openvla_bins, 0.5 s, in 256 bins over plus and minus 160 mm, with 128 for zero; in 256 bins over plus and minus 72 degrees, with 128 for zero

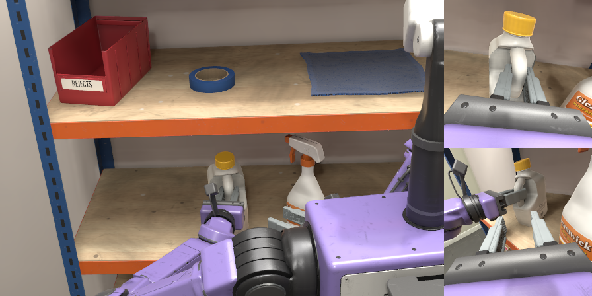R 133 160 1450, -73 -24 64, 67 -39 63, 45. L 18 110 1552, 16 -44 88, 99 2 -17, 24. Camera 1807, -6 -88 -47

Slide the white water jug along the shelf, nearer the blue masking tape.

128 128 128 128 128 128 122 129 123 137 128 128 127 136
